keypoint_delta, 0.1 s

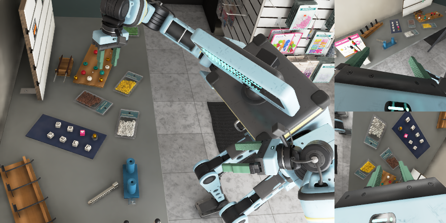R -120 805 973, -11 98 -15, -77 -18 -61, 46. L 262 760 577, -82 50 29, 47 30 83, 110. Base. Camera 1832, 8 72 69, 99 -11 0

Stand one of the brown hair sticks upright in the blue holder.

R475523525493499516485501527 L500500500 B500500500
